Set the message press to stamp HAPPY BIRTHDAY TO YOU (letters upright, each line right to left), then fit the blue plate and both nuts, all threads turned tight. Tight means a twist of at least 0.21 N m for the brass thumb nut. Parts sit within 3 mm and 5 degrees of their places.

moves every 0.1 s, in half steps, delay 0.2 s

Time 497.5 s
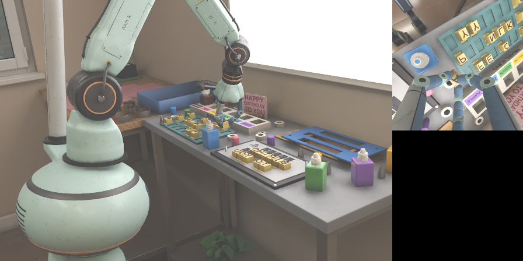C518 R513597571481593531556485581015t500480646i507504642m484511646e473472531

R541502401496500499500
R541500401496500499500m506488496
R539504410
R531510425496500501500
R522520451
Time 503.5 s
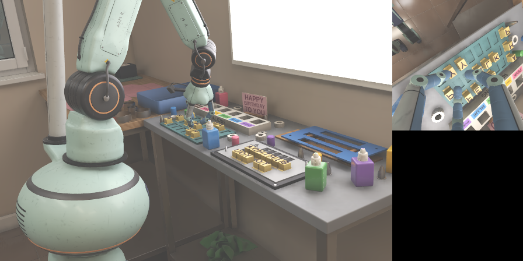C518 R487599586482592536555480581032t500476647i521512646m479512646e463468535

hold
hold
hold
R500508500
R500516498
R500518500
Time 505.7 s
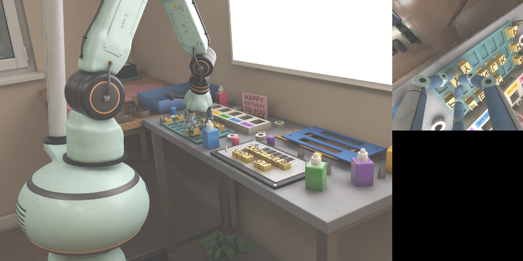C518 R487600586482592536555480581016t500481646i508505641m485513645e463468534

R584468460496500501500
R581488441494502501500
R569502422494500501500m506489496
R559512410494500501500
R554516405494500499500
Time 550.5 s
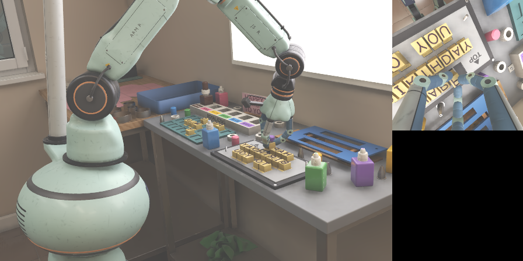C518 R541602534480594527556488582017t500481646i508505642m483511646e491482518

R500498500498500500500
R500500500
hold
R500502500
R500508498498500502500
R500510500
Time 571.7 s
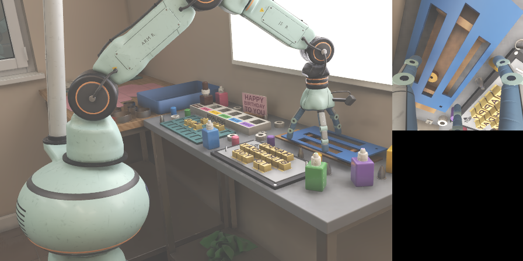C518 R575603532501600500412501453142t500418647i570541647m429541647e501494524

R498520500500500502500
R500518500
R500512500
hold
hold
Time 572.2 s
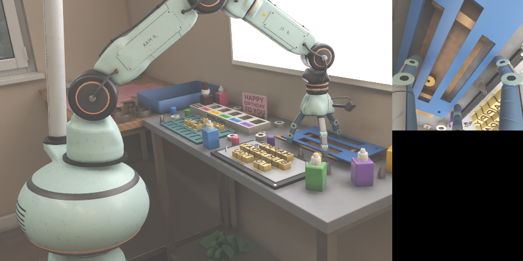C518 R575607532500600500412500453142t500418647i570541647m429541647e502497524

Rt500506500i495497500m505497500
Rt500512500i490494500m510494500
Rt500511500
Rt500501501i500500501m500500501
Rt500502503i498497503m503497503
Rt500507503i492493504m508493504
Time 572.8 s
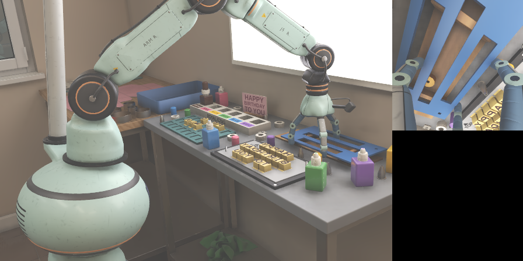C518 R575607532500600500412500453134t500424646i564538647m435538647e502497524

Rm509493503
R500500500t500510502i492493502m508493502
R500496500t500511502i494494501m506493501
R500486500
R500476500t500510502i496493501m504493501
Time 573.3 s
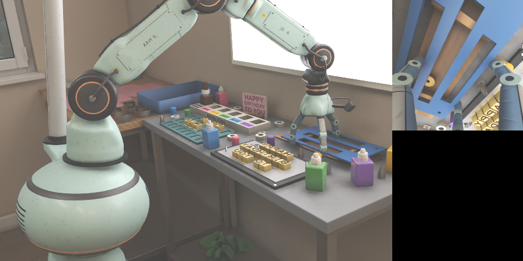C518 R575607532500600500412500453129t500424648i560536649m439536649e502496524

R496474499500498500500
R489478498500494500500
R485484497500486500500
R481494493500478500500i497492501m503492501
R472498493500472498500
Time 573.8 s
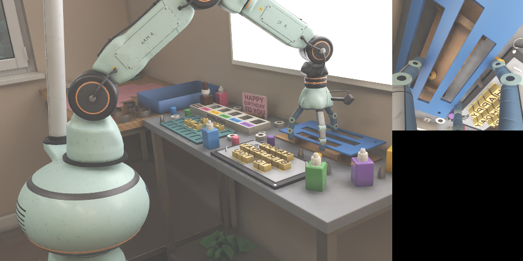C518 R573601532500600500414500449129t500424647i560536649m439536649e499493524

R466498492500468498500
R462498491500464500500
R463500488500464500500
R465500488500462500500
R468500492500462500500i498492501m502492501
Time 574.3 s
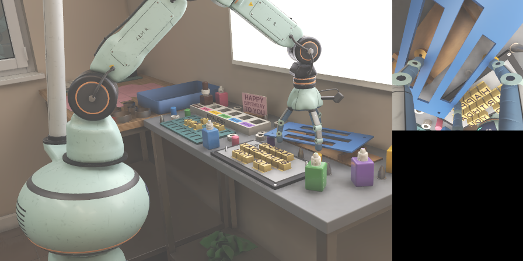C518 R564601529501600500434501425129t500423647i561536649m439536649e494486523

R475498494500462500500
R483498495500464500500
R489498496500464500500
R489500498500464500500
R491500497500464500500
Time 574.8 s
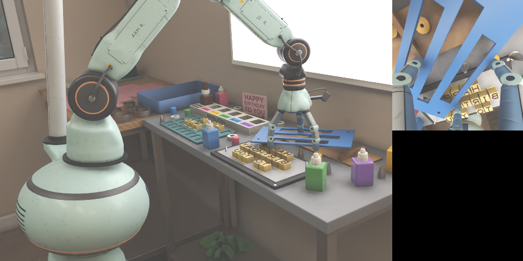C518 R558601528501600500464500407129t500423647i561535649m438535649e490483522

R491500497500462500500
R489498496500462500500i499493500
R489498496500464500500
R491498497500464500500
R491500497500464500500
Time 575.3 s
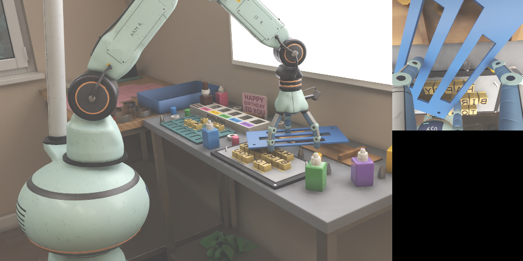C518 R555601527501600500499500400130t500423647i561535648m438535649e489481522

R491500497500464500500i492495502m508496502
R491498497500464500500
R491498497500462500500
R491500497500462500500t500510502m506493502
R491500497500464500500i496494501m504492501
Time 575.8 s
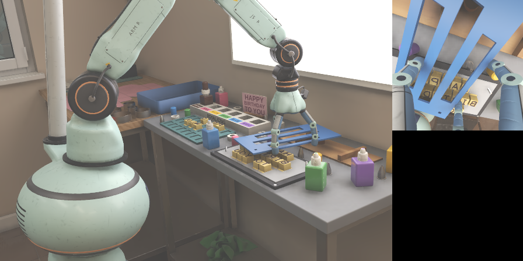C518 R553601526501600500534499406127t500424647i558536649m441537649e487480522

R491498497500464500500
R493498497500464500500
R493500497500464500500
R493500497500462500500i497493501m504492501
R493498497500462500500
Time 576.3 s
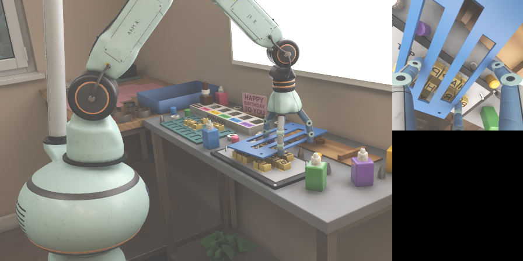C518 R551601525501600500564499423127t500424647i558536649m441536649e486479521

R493498497500464500500
R494500499500464500500
R494500499500464500500
R494500499500464502500i498493501m503492501
R493498497500464502500
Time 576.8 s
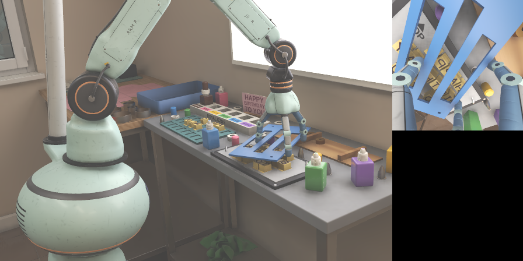C518 R549601525502600500587498451127t500423647i558536649m441536649e485478521

R493498497500464500500
R494498499500462500500
R496500499500462500500
R496500499500464500500
R494500499500464500500i498493501m502491501
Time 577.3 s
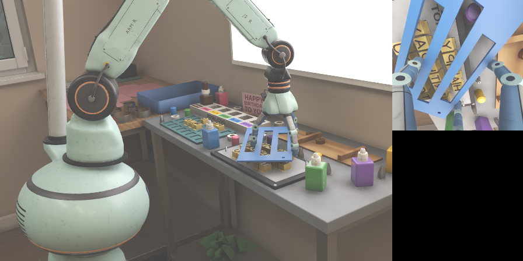C518 R547601524501600500599499484127t500423647i559535649m441536649e484477521

R494500499500464500500
R496500499500464500500
R496498499500462502500
R496498499500464502500i500493500
R498500498498466500500
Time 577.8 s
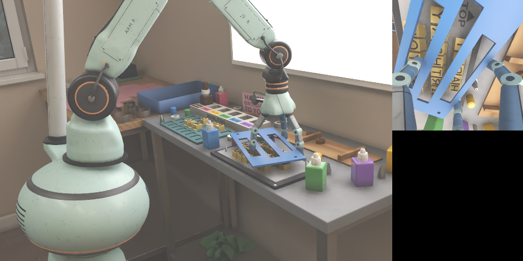C518 R546601524501600500598499519127t500423647i558535649m440535649e484477521

R498500498498466500500
R498500500500472500500
R498502500500480500500
R496508499500490500500
R494512499
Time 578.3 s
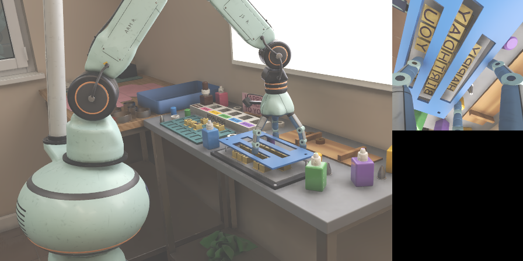C518 R545602524501600500589499546127t500423647i559535648m440535649e483477521

R496508499
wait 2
R500500500
hold
R500500500500498500500
hold
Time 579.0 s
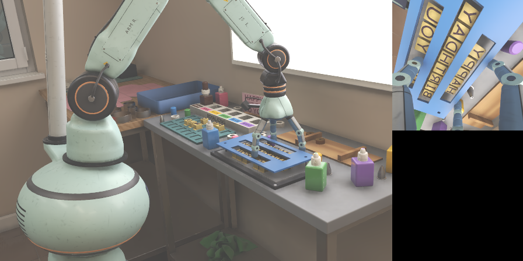C518 R545603524501600500588499547127t500423647i559535648m440535649e484477521

hold
hold
R502500500500500502500
R502502500
R502504500498500502500
R500506500
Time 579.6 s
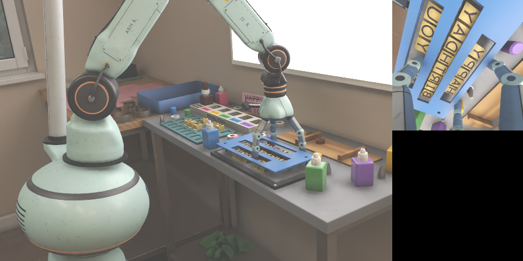C518 R545604524501600500588499547127t500423647i559535648m440535649e485477521

R500508500
R500508500
R500508500
R500510500
R500510500
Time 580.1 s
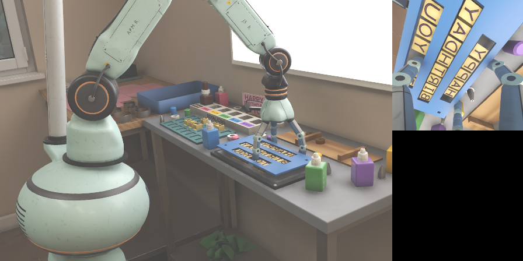C518 R545606524500600500588500547127t500423647i559535648m440535649e486479521

R500508500t500512503i500493501m501492501
R500506500
R500504500
R500502500
hold
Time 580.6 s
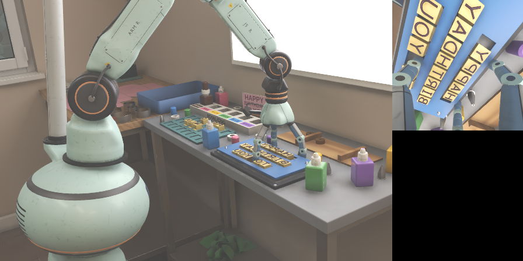C518 R545608524500600500588500547128t500422647i559535649m440535649e487480521

hold
R500502500500500500500t500506502i500497501m501496501
Rt500500499i500499500m501500500
Rt500498500i502501500m498501500
Rt500496500i504502500m496502500
Rt500494500i508504500m493503500
Rt500496500i510505499m491504499
